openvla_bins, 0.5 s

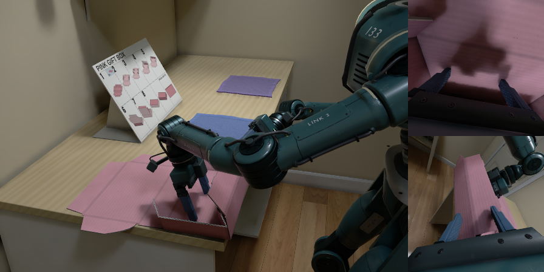R 120 57 1146, -68 64 -35, -63 -76 -16, 65. L -11 172 1070, 31 89 34, 30 -43 86, 110. Base. Camera 1441, -2 -90 -44

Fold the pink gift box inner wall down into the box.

126 132 129 134 155 106 133 128 128 128 128 128 128 255 128 128 128
